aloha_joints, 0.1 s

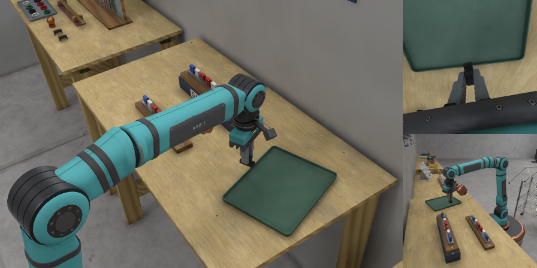R joints 5 7 92 0 81 -102, 727 -56 954, 0 -1 -100, -99 -13 0, 15. Base. Camera -2 -618 1827, 54 54 -64, 66 -75 -8
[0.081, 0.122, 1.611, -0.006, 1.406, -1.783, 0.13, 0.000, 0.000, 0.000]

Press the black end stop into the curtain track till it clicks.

[-0.009, 0.110, 1.617, -0.003, 1.410, -1.605, 0.00, 0.000, 0.000, 0.000]
